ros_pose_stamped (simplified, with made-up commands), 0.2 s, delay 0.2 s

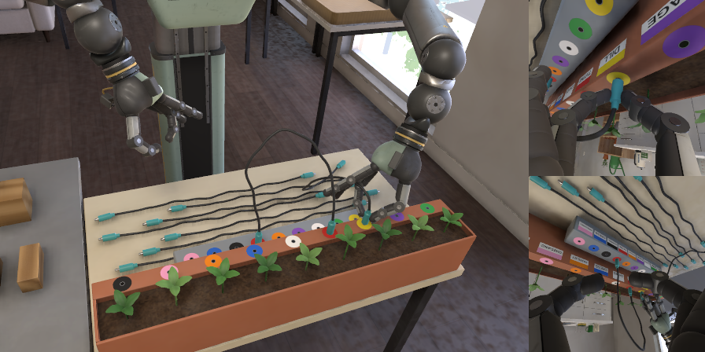R 489 -187 220, 35 34 -87, -71 70 -1, 24, tips 0 -22 129, 23 102 129, 0 20 131, -23 103 129. L 707 164 140, 24 -48 -84, 81 57 -9, 6, tips 0 12 144, 23 -77 145, 0 -12 146, -23 -88 141. Base. Camera 1162 -278 711, -70 32 -64, 36 93 7
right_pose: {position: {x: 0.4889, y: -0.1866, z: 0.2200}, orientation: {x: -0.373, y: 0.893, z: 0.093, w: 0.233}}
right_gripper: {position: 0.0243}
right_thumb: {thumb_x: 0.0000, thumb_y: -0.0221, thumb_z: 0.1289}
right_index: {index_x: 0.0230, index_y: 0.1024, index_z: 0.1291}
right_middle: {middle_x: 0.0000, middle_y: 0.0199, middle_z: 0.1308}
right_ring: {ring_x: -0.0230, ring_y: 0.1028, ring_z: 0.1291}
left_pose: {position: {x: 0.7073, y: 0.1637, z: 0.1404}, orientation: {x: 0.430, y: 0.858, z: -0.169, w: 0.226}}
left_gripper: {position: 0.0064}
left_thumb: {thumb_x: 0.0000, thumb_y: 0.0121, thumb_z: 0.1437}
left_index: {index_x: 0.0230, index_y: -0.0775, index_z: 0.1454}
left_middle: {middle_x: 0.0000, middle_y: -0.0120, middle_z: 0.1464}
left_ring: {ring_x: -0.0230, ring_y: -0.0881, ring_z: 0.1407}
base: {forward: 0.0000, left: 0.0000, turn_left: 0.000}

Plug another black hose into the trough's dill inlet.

right_pose: {position: {x: 0.4899, y: -0.1865, z: 0.2195}, orientation: {x: -0.373, y: 0.894, z: 0.093, w: 0.232}}
right_gripper: {position: 0.0244}
right_thumb: {thumb_x: 0.0000, thumb_y: -0.0222, thumb_z: 0.1290}
right_index: {index_x: 0.0230, index_y: 0.1025, index_z: 0.1290}
right_middle: {middle_x: 0.0000, middle_y: 0.0205, middle_z: 0.1310}
right_ring: {ring_x: -0.0230, ring_y: 0.1028, ring_z: 0.1292}
left_pose: {position: {x: 0.7064, y: 0.1640, z: 0.1253}, orientation: {x: 0.430, y: 0.859, z: -0.168, w: 0.222}}
left_gripper: {position: 0.0000}
left_thumb: {thumb_x: 0.0000, thumb_y: -0.0154, thumb_z: 0.1277}
left_index: {index_x: 0.0230, index_y: -0.0777, index_z: 0.1449}
left_middle: {middle_x: 0.0000, middle_y: 0.0308, middle_z: 0.1165}
left_ring: {ring_x: -0.0230, ring_y: -0.0893, ring_z: 0.1401}
base: {forward: 0.0001, left: -0.0001, turn_left: 0.000}
